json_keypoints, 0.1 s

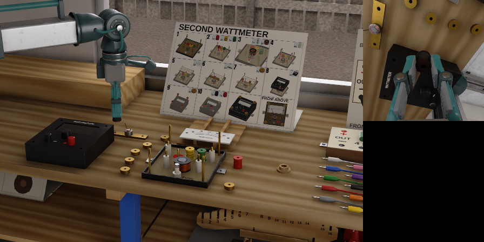R 651 497 125, 0 -1 -100, 33 -95 1, 23. Base. Camera 1167 -916 702, -22 90 -38, 97 24 1
{"arm": {"points": [650.3, 497.9, 245.3, 643.9, 517.4, 125.2, 657.8, 477.1, 125.4]}, "base": [0.0, 0.0, 0.000]}

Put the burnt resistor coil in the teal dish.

{"arm": {"points": [568.2, 498.1, 245.2, 560.8, 511.3, 125.2, 575.0, 484.9, 125.2]}}
